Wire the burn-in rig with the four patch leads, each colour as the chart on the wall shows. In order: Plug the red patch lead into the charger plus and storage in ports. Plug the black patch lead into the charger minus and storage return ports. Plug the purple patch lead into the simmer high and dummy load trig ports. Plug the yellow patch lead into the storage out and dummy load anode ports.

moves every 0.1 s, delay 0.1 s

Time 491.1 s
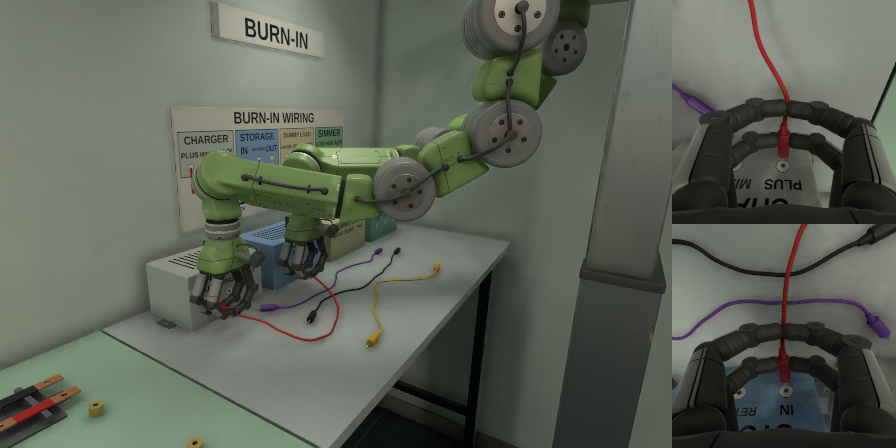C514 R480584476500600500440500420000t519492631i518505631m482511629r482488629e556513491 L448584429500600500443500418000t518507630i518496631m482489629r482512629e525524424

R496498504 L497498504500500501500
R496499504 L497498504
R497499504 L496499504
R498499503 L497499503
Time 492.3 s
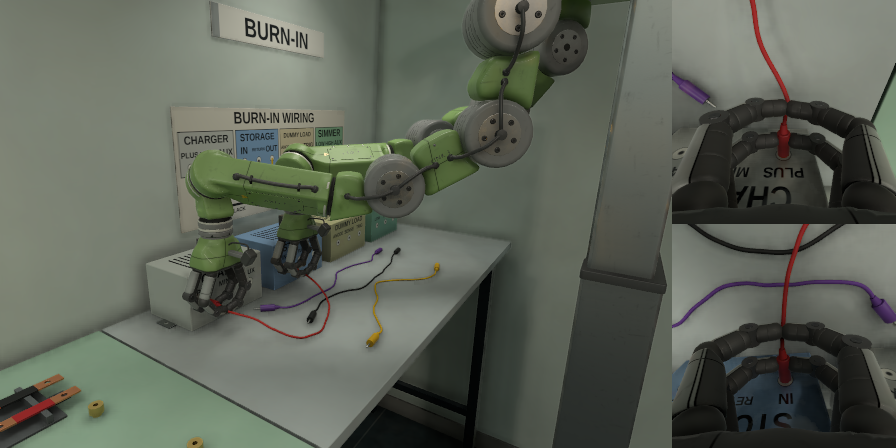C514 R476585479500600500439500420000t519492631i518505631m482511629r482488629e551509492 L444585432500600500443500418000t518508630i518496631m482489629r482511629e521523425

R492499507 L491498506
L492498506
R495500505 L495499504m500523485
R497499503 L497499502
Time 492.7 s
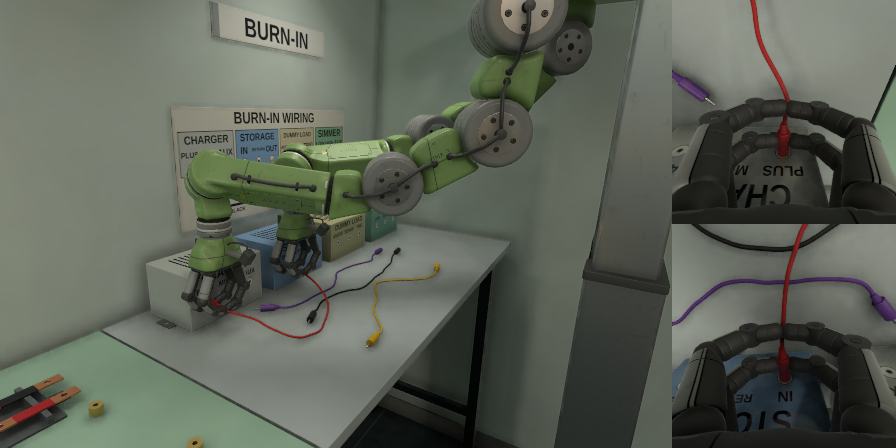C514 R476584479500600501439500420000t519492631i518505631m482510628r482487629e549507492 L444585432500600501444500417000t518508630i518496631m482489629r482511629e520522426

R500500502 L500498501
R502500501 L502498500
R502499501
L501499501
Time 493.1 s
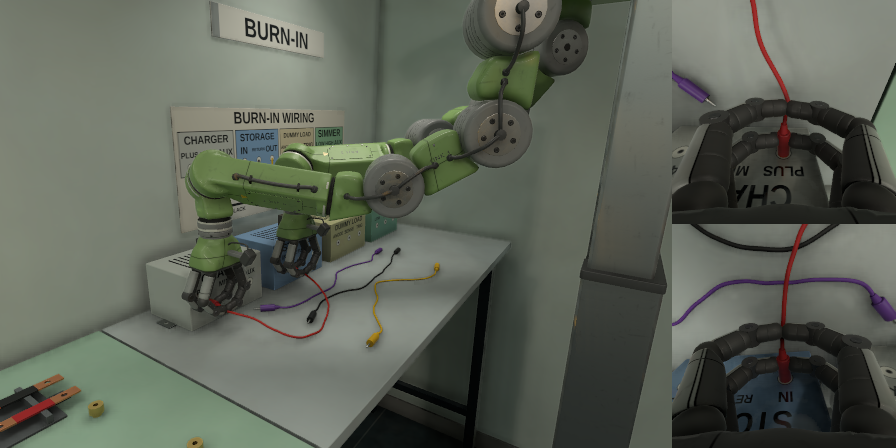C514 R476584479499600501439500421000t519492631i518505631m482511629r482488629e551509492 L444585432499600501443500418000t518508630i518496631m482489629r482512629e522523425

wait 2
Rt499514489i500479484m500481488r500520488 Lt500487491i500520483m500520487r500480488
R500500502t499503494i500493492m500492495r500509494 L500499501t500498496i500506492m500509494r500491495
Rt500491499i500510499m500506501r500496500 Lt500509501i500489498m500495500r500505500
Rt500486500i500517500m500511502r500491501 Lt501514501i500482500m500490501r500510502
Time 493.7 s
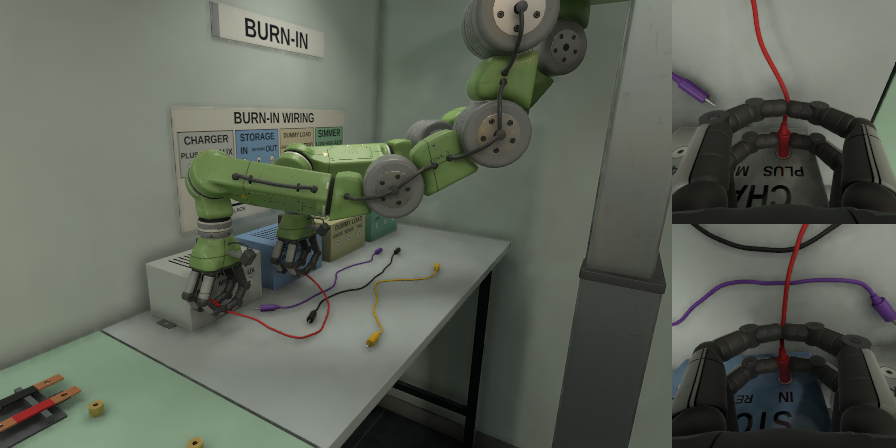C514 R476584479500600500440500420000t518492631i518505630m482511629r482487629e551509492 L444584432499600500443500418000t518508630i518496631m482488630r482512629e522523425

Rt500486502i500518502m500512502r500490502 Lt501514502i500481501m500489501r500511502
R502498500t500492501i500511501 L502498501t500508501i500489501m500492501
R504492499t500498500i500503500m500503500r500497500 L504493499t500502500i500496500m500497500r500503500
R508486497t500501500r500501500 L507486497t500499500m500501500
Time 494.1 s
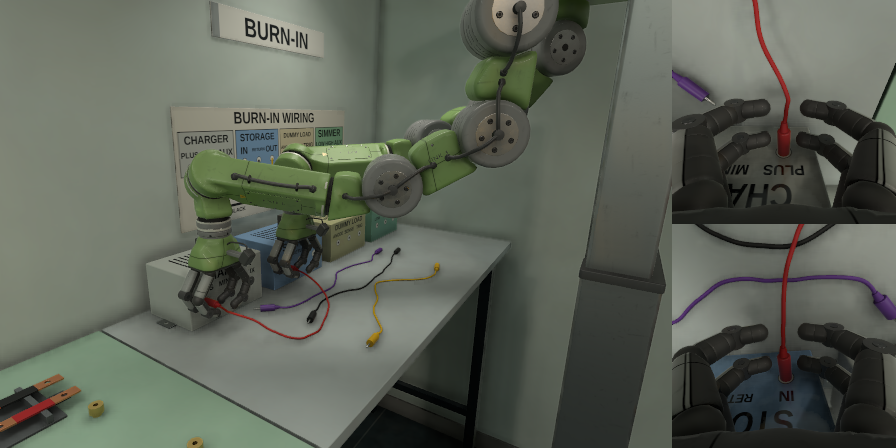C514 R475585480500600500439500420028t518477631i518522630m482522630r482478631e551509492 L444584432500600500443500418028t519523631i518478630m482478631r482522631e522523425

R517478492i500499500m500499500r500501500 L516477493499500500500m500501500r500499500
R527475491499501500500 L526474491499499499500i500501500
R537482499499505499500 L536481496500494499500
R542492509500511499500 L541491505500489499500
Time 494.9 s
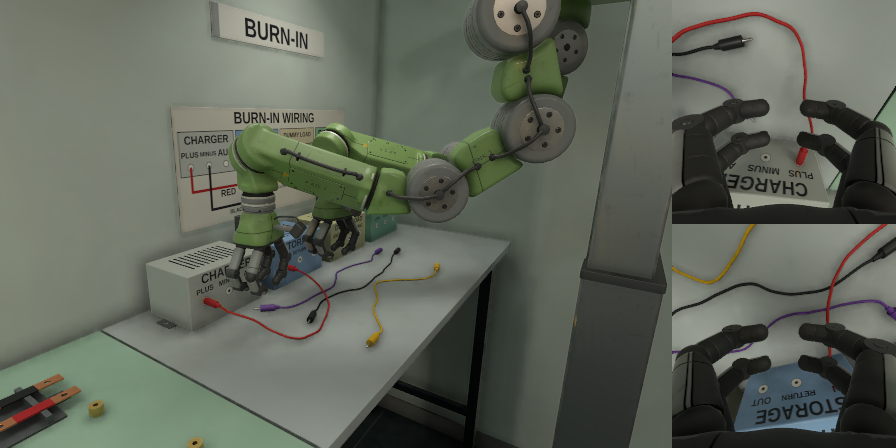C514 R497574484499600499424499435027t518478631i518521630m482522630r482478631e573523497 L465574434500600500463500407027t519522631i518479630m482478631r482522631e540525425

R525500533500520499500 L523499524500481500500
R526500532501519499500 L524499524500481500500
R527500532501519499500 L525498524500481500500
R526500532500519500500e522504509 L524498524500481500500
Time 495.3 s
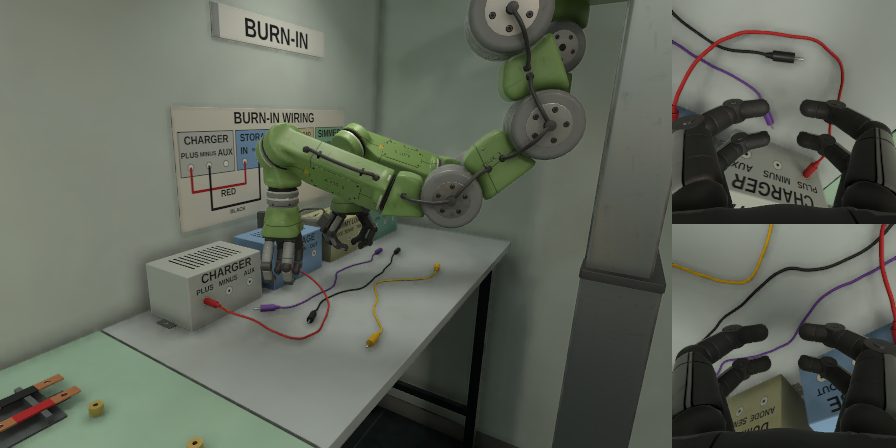C514 R508574499499600499408499460027t518478631i518521630m482522630r482478631e584527502 L474573445500600500492500400027t519522631i518479630m482478631r482522631e547528426

R526500533500519500500e521503508 L524499524501481499500
R526500533501519499500e520504507 L523499524501482499500
R525500532501519499500e519503506 L524498524501481500500
R525500532500519499500 L524498524500481500500
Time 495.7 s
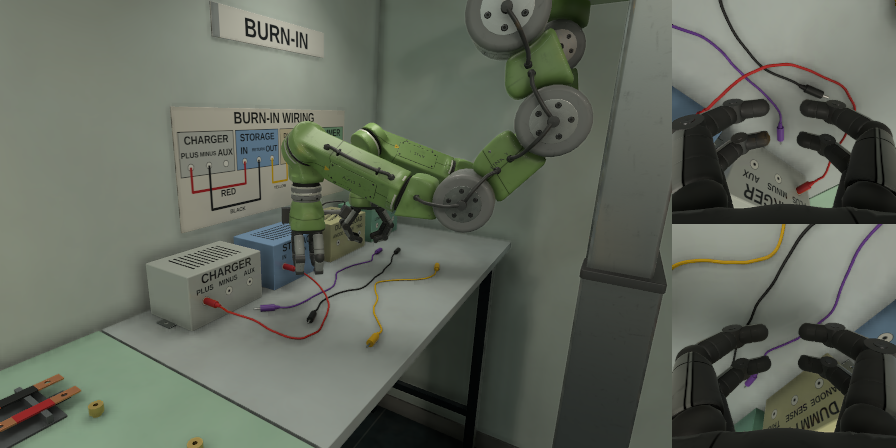C514 R519574513499600499401499488027t518478631i518521630m482522630r482478631e594530506 L485573455500600500520500402027t519522631i518479630m482478631r482522631e553529426

R525500532500518500500 L523498524500481499500
R525500532501518500500 L523499523501481499500
R526500532501519499500 L523499524501481500500
R525500531501519499500 L523498524500481500500e504502500
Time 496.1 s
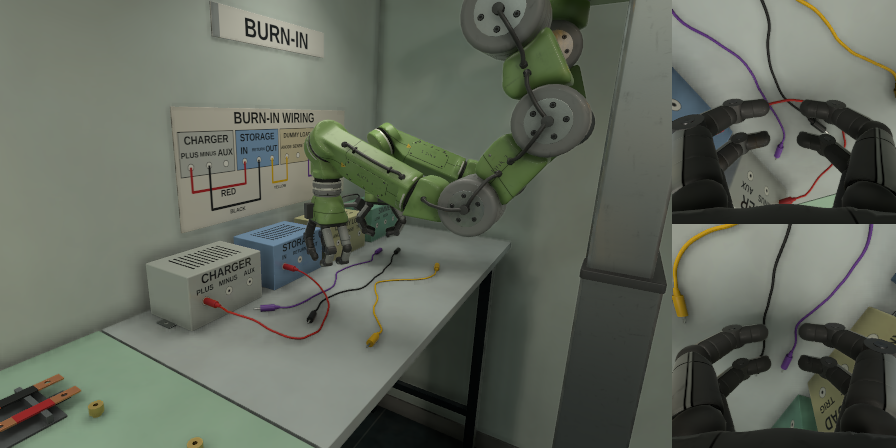C514 R530574527499600499401499516027t518478631i518521630m482522630r482478631e602531508 L495572466500600500547500412027t519522631i518479630m482478631r482522631e556531425

R524504530500518500500 L523498523501482500500e503499501
R522507527500516500500 L522499521501483500500e502499500
R514510517501510499500 L518499517501486499500
R506512507501504499500 L512499511500490499500
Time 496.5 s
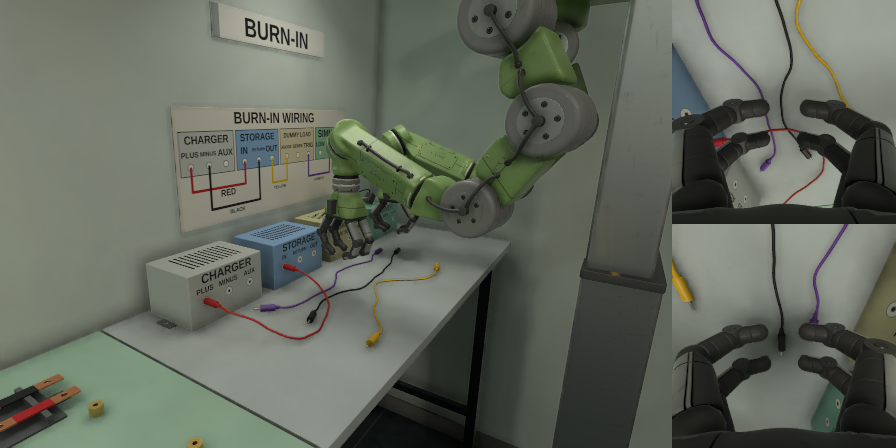C514 R540576540499600499409500542027t518478631i518521630m482522630r482478631e608533508 L504572476500600500570500428027t519522631i518479630m482478631r482522631e558532425

R502508501 L506499505
L502499501501499500500
hold
hold
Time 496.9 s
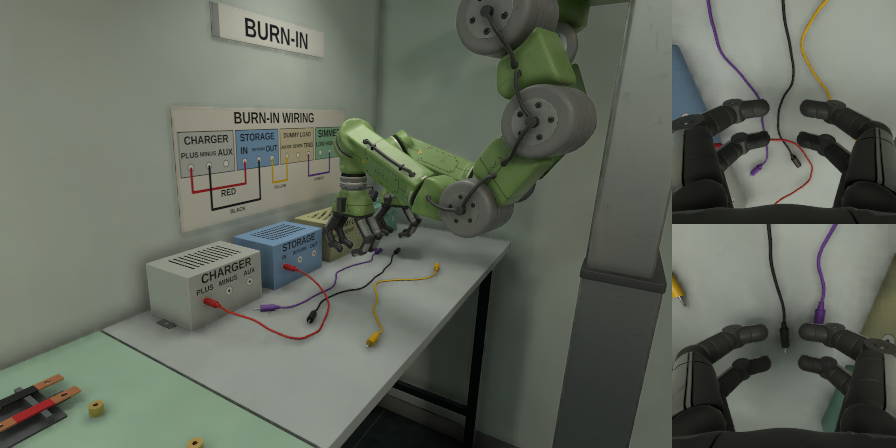C514 R541579542500600500411500545027t518478631i518521630m482522630r482478631e608534508 L507572479500600500576500435027t519522631i518479630m482478631r482522631e558532426

hold
hold
L500500499
L499500499
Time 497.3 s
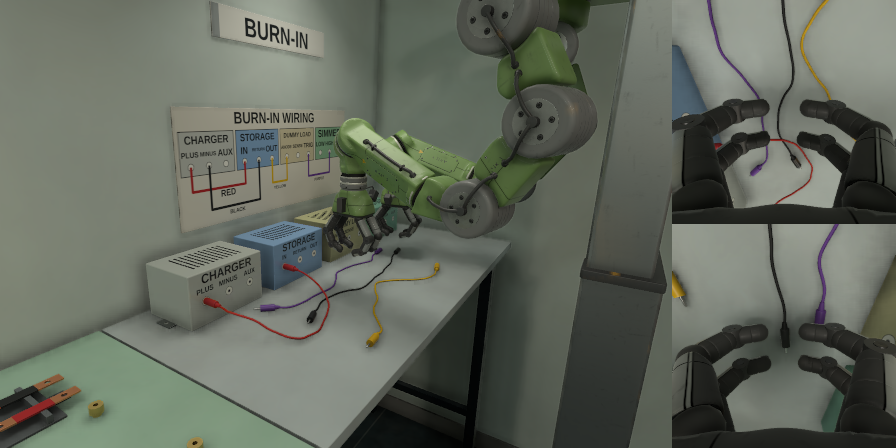C514 R542579542500600500411500545027t518478631i518521630m482522630r482478631e609534508 L507572479500600500576500435027t519522631i518479630m482478631r482522631e558532426

hold
hold
hold
R501504500i500499500m500499500r500502500
R501511499500498500500t500503498i500495498m500494498r500506498
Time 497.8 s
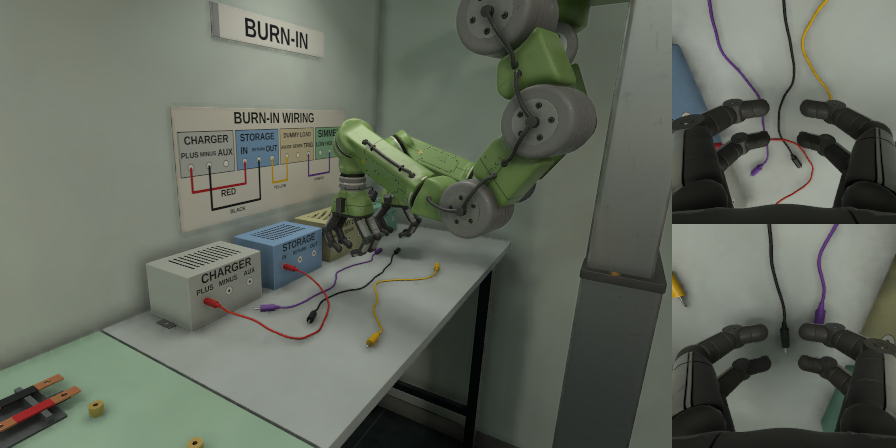C514 R541579542500600500411500545027t518478631i518521630m482522630r482478631e609534508 L507572479500600500576500435027t519522631i518479630m482478631r482522631e558532426

R502520499500496500500t500501499i500499499m500498499r500502499
R502526499500495501500t500504499i500494498m500494498r500506498
R502525499501496501500t500500501i500501501m500501501r500498501
R502521499i500502502
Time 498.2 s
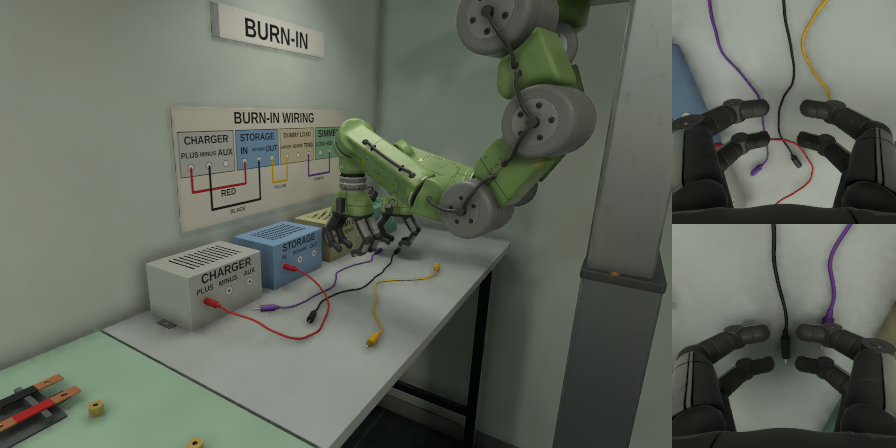C514 R542588542500600500409500541022t518480630i518518629m482518629r482482629e610536507 L507572479500600500576500435027t519522631i518479630m482478631r482522631e558532426

R501516499i500503502
R501511499
R501505499
R501502499
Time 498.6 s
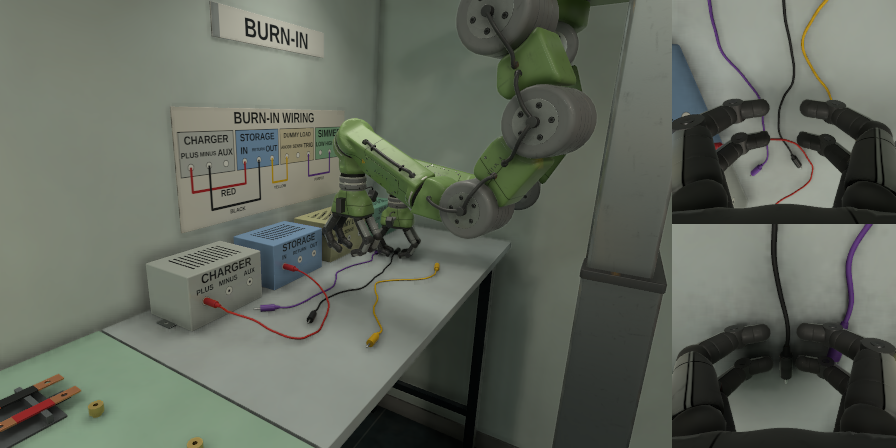C514 R542595542500600501408500539023t518480630i518520630m482519630r482480630e611538507 L507572479500600500576500435027t519522631i518479630m482478631r482522631e558532426

hold
hold
R501501499t500506501i500495501m500496501r500504501
hold
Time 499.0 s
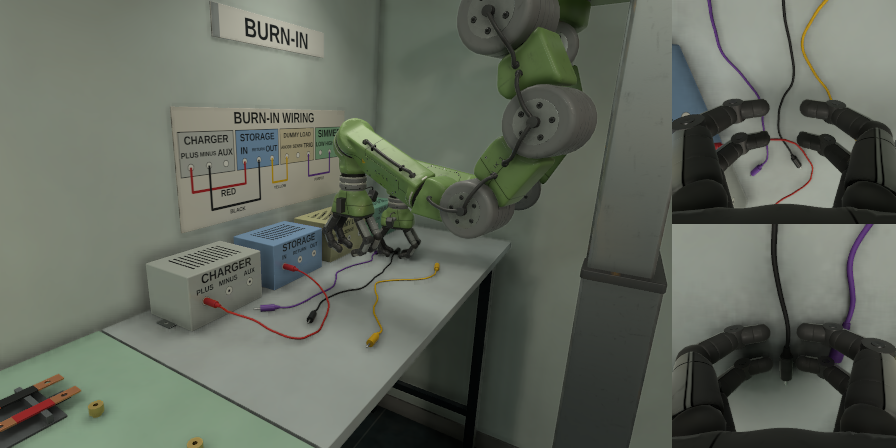C514 R542595542499600500408499539023t518480630i518520630m482519630r482480630e611538507 L507572479500600500576500435027t519522631i518479630m482478631r482522631e558532426

Ri500495500m500495500r500505500
Rt500503500i500495500m500495500r500505500
Rt500502500i500495500m500495500r500505500
Rt500502500i500495500m500495500r500505500
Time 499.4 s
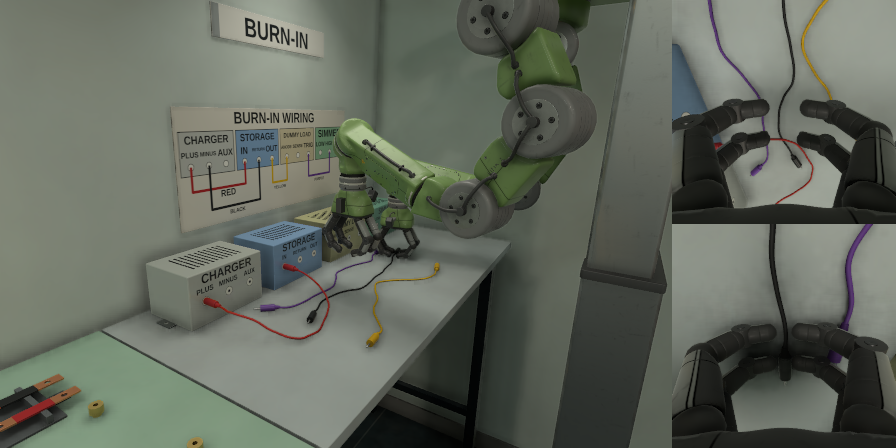C514 R542595542499600500408499539012t518486630i518515631m482515631r482485630e611538507 L507572479500600500576500435027t519522631i518479630m482478631r482522631e558532426

Rt500503500i500495500m500501500r500499500
Rt500503500i500495500m500501500r500499500
Rt500504500i500495500
Rt500504500i500495500
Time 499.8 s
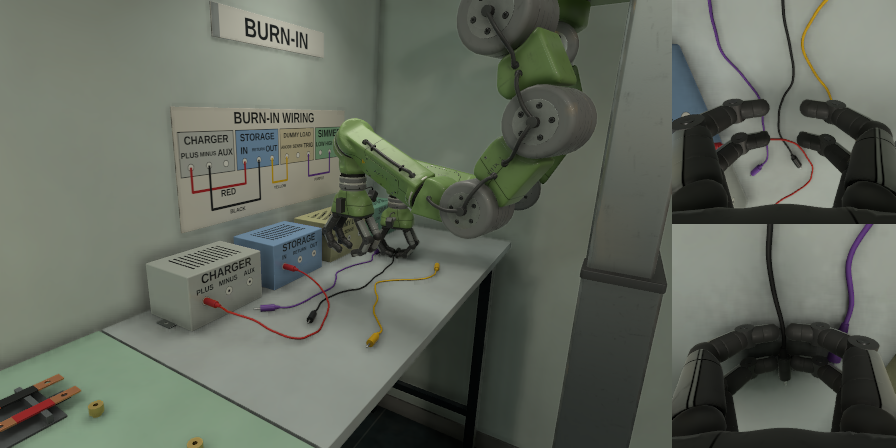C514 R542595542499600501408499539003t518489630i518509631m482514631r482486630e611538507 L507572479500600500576500435027t519522631i518479630m482478631r482522631e557532426

Rt500504500i500495500
Rt500504500i500495500
Rt500500499i500499499m500499499
Rt500506496i500490494m500490495r500510495
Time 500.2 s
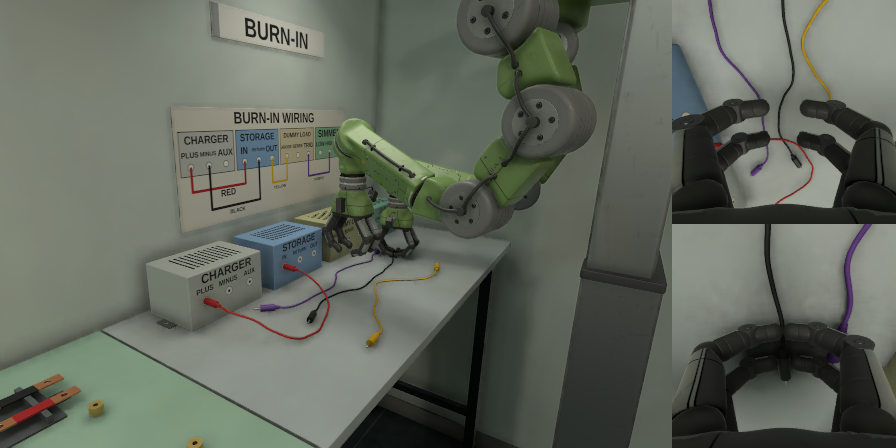C514 R542595542499600500408499539000t518491631i518507632m482514631r482485631e611538507 L507572479500600500576500435027t519522631i518479630m482478631r482522631e558532426

Rt500511492i500481487m500481489r500519489
Rt500515489i500476482m500477484r500524484
Rm500478485r500522485
Rm500479486r500522485
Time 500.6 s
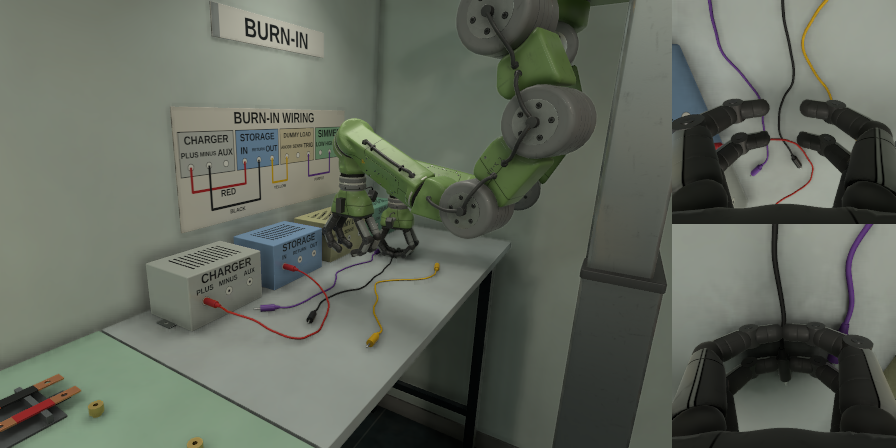C514 R542595542499600500408499539000t518493630i518505630m482511629r482487630e611538507 L507572479500600500576500435027t519522631i518479630m482478631r482522631e557532426

R502498500t500514490
R502493500
R503487502 L501501500
R507482508500501500500
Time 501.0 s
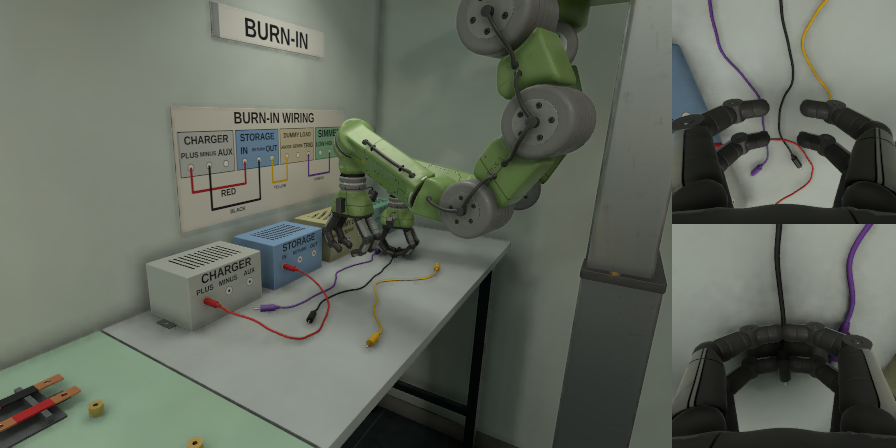C514 R542594542500600500408499539000t518493630i518505630m482511629r482487629e611538507 L507572479500600500576500435027t519522631i518479630m482478631r482522631e558532426

R512481516500502500500 L501502499
R518489524499503499500 L501502499
R522497530500503499500 L501503500
R523499532500504500500 L501504500
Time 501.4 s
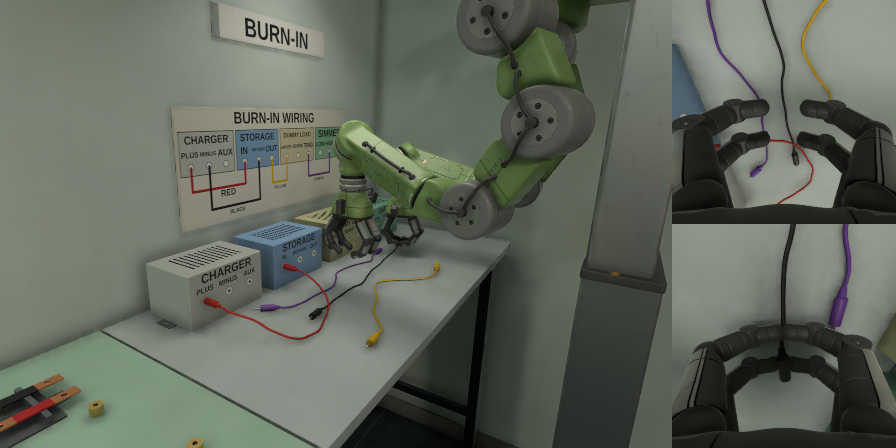C514 R547588548500600500409500542000t518493630i518505630m482511629r482487629e611536507 L507573479500600500576500435027t519522631i518479630m482478631r482522631e558533426

R523499531500504500500 L501504499499500500500
R523499531500504499500 L501503499
R522499530501503499500 L501503499
R521499529501503499500 L500503499
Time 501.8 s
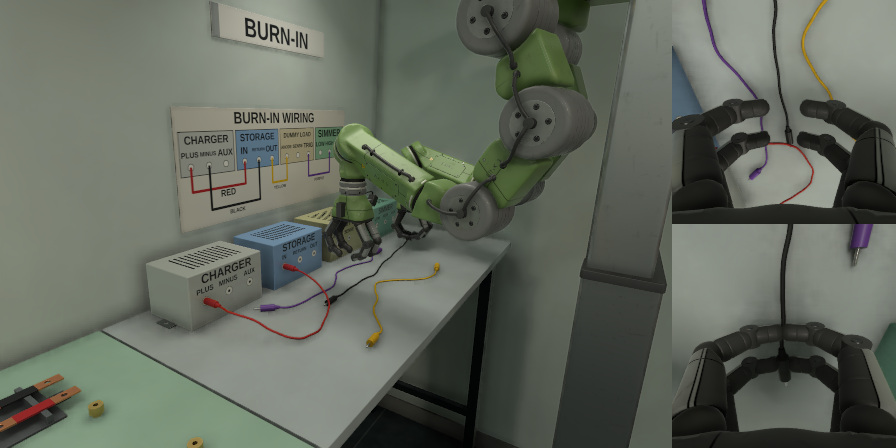C514 R557588563500600499412500547000t518493630i518505630m482511629r482487629e611536509 L507574479500600500576499435027t519522631i518479630m482478631r482522631e558533426

R519499524501503499500e498496507
R513499517501502500500e498496506 L501501500
R507499509e499498504
R503499503
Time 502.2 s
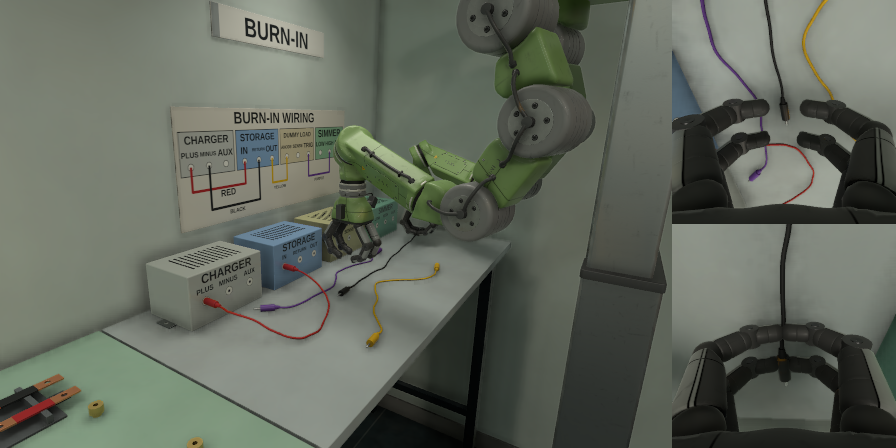C514 R565587573500600499414500551000t518493630i518505630m482511629r482487629e610535512 L507575479500600500576499435027t519522631i518479630m482478631r482522631e558534425

hold
hold
hold
hold
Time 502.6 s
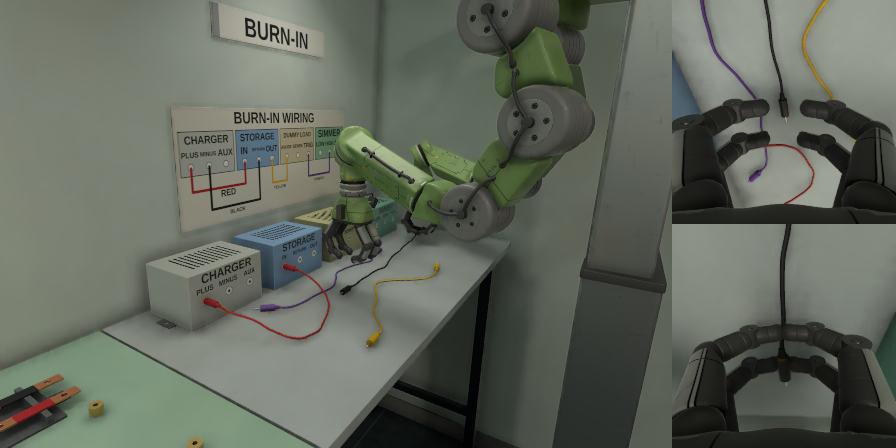C514 R565587574500600500414500551000t518493630i518505630m482511629r482487629e610535512 L507576479500600500576499435027t519522631i518479630m482478631r482522631e558534425

L500505499500498500500m500501500r500499500
L500513500500495501500t500497498i500504498m500504498r500495498
L500524502500492501500t500498500i500501501m500502500r500499500
L500532503501489500500t500498499i500503499m500503499r500497499
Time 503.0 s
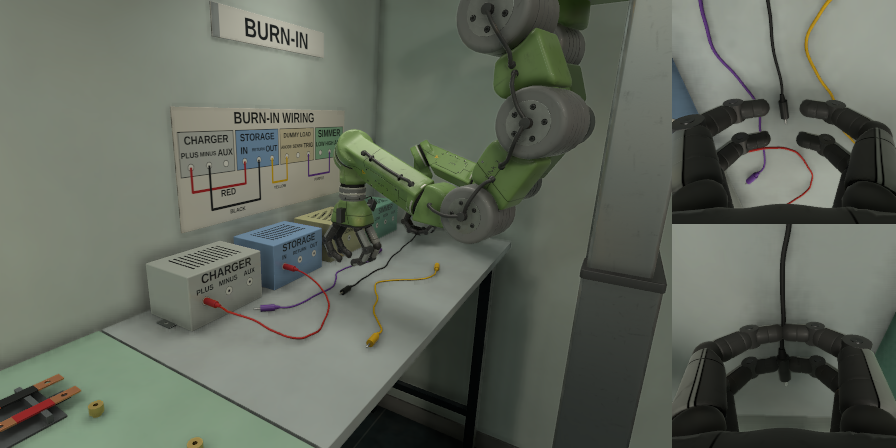C514 R565587574500600500414500551000t518493630i518505630m482511629r482487629e610535512 L507578479500600499578500437025t519521631i518479630m482479630r482520630e558535425

L500532501501491500500t500500501i500499501m500499501r500501501
L500526500501495501500
L501519500m500499501
L501514499
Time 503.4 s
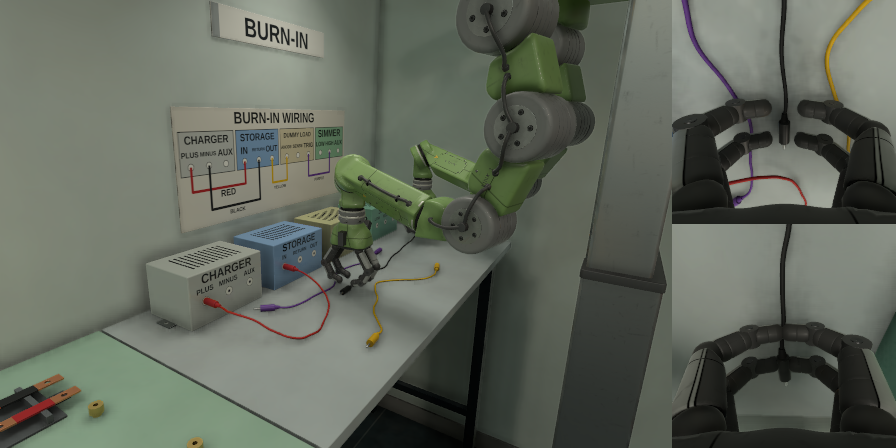C514 R565587574500600500414500551000t518493630i518505630m482511629r482487629e610535512 L507592480500600500585500447023t519519631i518480630m482480630r482519630e559539424

L501507499
hold
L500501499
hold
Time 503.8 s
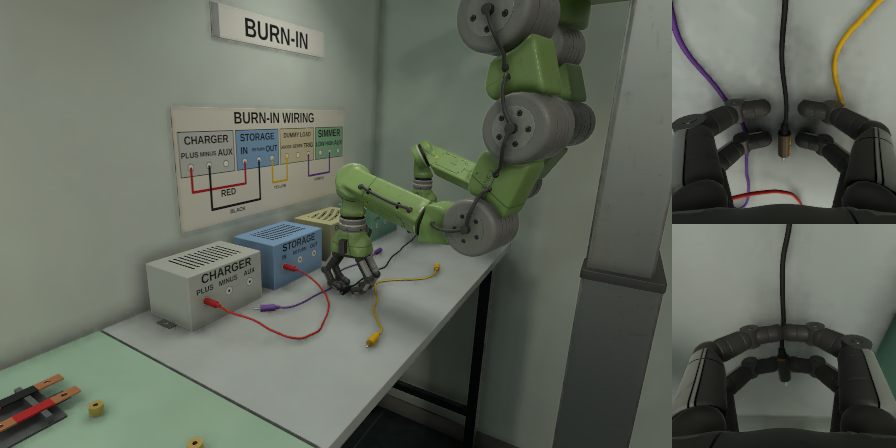C514 R565587574500600500414500551000t518493630i518505630m482511629r482487629e610535512 L507595481499600500585501448023t519520630i518480630m482480631r482520630e559540424

Lt500501500
Lt500495500i500505500m500505500r500495500
L500500499
Lm500505500
Lt500497500i500505500m500505500r500495500
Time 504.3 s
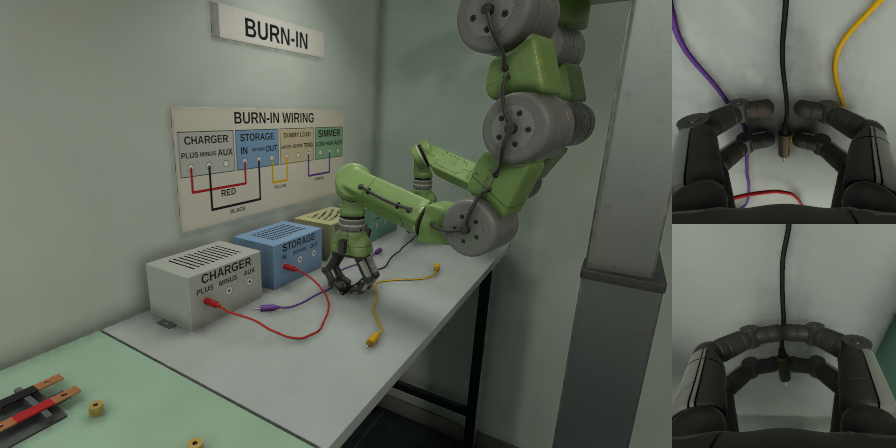C514 R565587574500600500414500551000t518493630i518505630m482511629r482487629e610535512 L507595481499600500585501448016t519516630i518484630m482484630r482516630e559540424

Li500505500m500505500r500495500
Lt500497500i500505500m500505500
Lt500497500i500505500m500499500r500501500
Lt500496500i500505500m500499500
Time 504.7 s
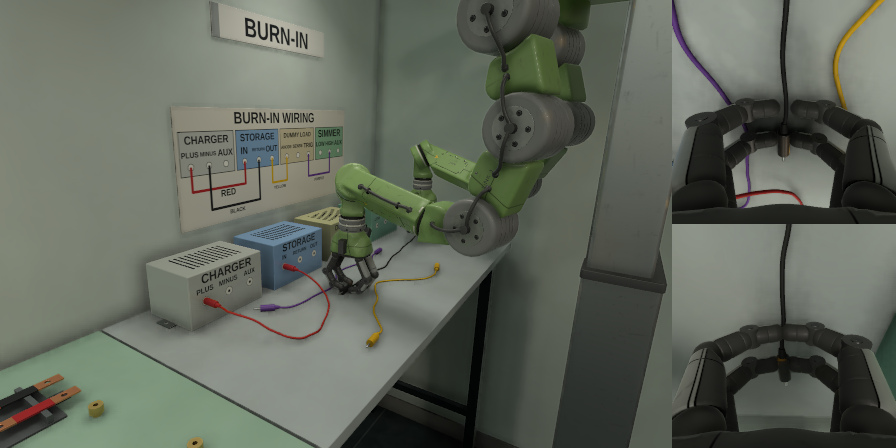C514 R565587574500600500414500551000t518493630i518505630m482511629r482487629e610535512 L507595481499600500585501448007t519513630i518489630m482487631r482514631e559540424

Lt500496500i500505500
Lt500496500i500505500
Lt500496500i500505500
Lt500496500i500505500
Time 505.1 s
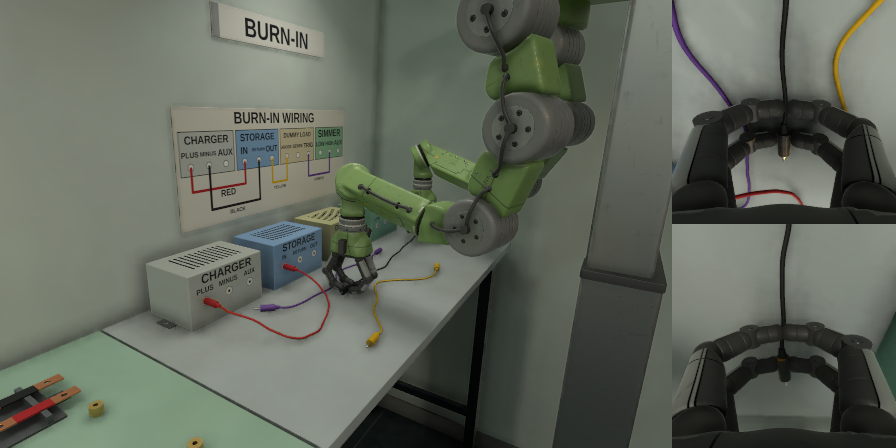C514 R565587574500600500414500551000t518493630i518505630m482511629r482487629e610535512 L507595481499600500585501448000t519509631i518493631m482486631r482515630e559540424

Lt500500499i500501499m500501499
Lt500494495i500510493m500511494r500490495
Lt500488491i500519486m500519488r500482489
Lt500484489i500524482m500523485r500477485
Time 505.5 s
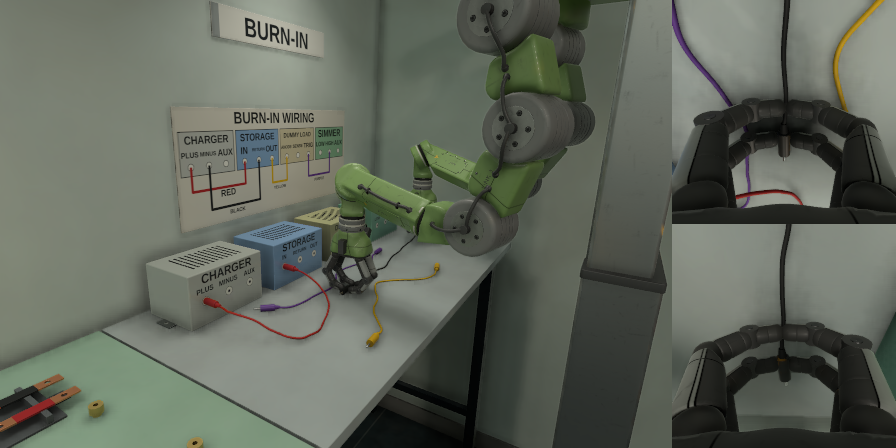C514 R565587574500600500414500551000t518493630i518505630m482511629r482487629e610535512 L507595481499600500585501448000t519508630i518494630m482488629r482513630e559540424

hold
hold
R500494498 L502493500
R499487496 L502485501
R495479491500498500500 L502474502
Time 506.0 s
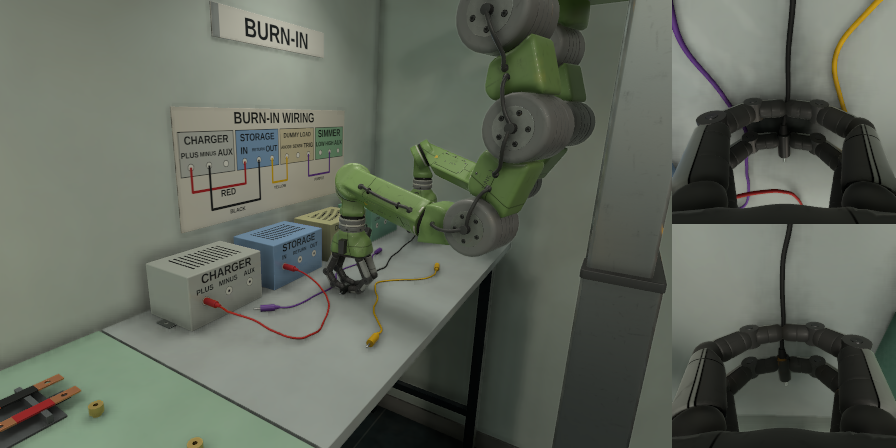C514 R565586574500600500414500551000t518493630i518505630m482511629r482487629e610534512 L507594481499600500585501448000t519507630i518495630m482489629r482512629e559539424

R490474484500495500500 L501465501499502499500
R483478475499491500500 L496464496499507499500
R477485468499487500500 L490469490500513499500
R474492465500484500500 L486480485500517500500
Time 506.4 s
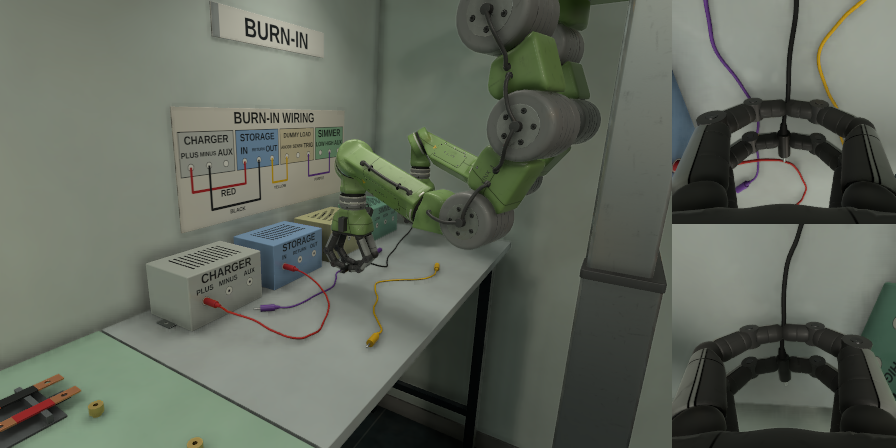C514 R561577567500600500410500544000t518493630i518505630m482511629r482487629e610532511 L507581481500600500583500444000t519507630i518495630m482489629r482512629e558537426

R473497464500483500500 L484490482499518500500
R473499464499482500500 L483496481499518500500
R473499465499482500500 L482498481500519500500
R474499465500483501500 L482499481500519500500
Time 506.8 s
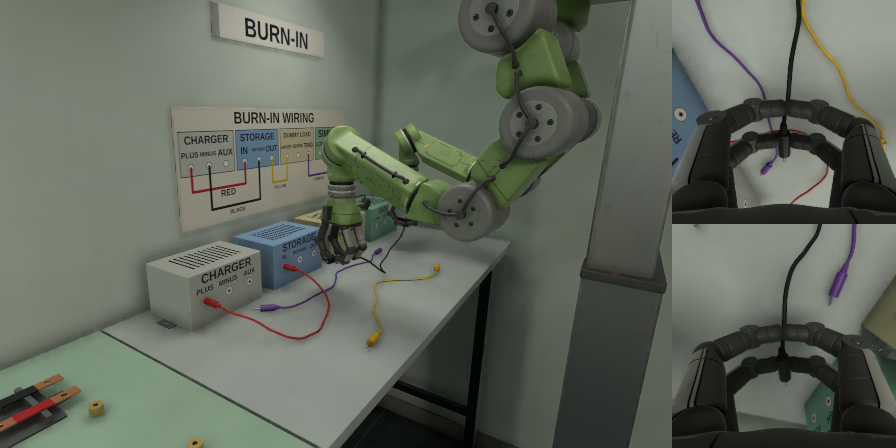C514 R549575552501600500402501520000t518493630i518505630m482511629r482487629e609531509 L500575474500600500565500424000t519507630i518495630m482489629r482512629e556533426

R474499465500483501500 L483500481500518500500
R474499465499483500500 L483499481500518500500
R474499464499483500500 L483499480499519501500
R474499465499483501500 L483499481499519501500
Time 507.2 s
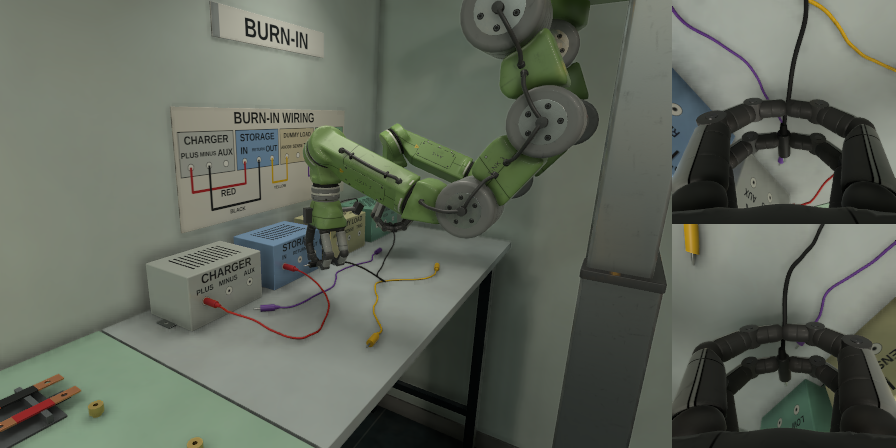C514 R537575537501600500400501494000t518493630i518505630m482511629r482487629e605531508 L492575466501600500541500409000t519507630i518495630m482489629r482512629e555532426

R474499465499483501500 L484499481500519500500
R474499465499483501500 L483498481500519500500
R474499465499482501500 L483499481500518501500
R474499465500482501500e489500498 L483499481500518501500e493492500
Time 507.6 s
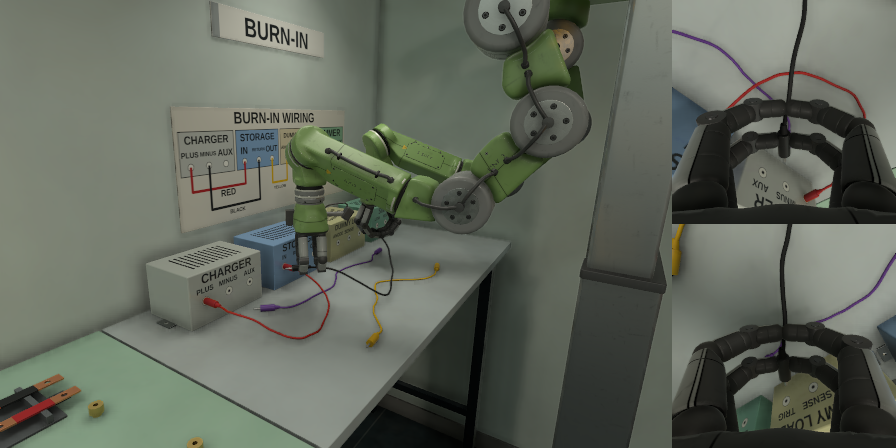C514 R525575522501600500405501468000t518493630i518505630m482511629r482487629e598530507 L484575457501600500514500401000t519507630i518495630m482489629r482512629e552530426

R474498465500483501500 L484499481499519501500
R474498465499483500500 L484499481499518501500
R475499465499483500500 L483499481500518500500
R475499466500483501500 L483499482500519500500
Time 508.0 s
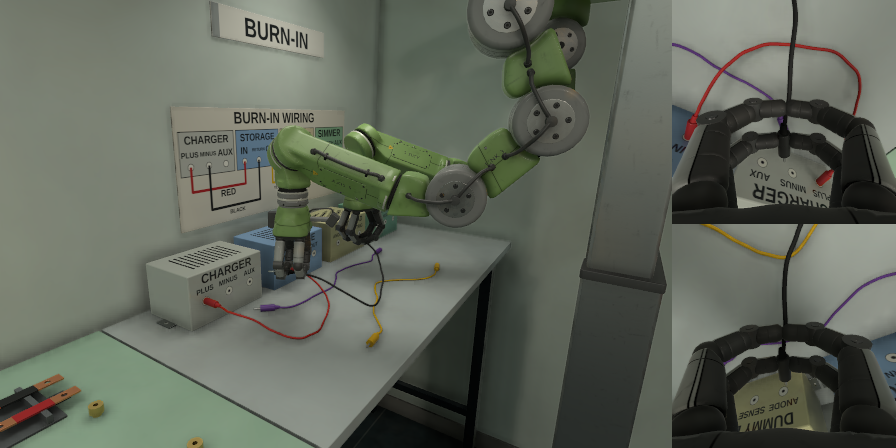C514 R513575506501600500417501444000t518493630i518505630m482511629r482487629e588528504 L476575449500600500486500401000t519507630i518495630m482489629r482512629e548527426

R474499466499483501500 L483499482500519501500
R473501467499483500500 L483500482500518501500
R473504470500484501500 L482503484499517500500
R476514482500488501500 L480513491499514500500
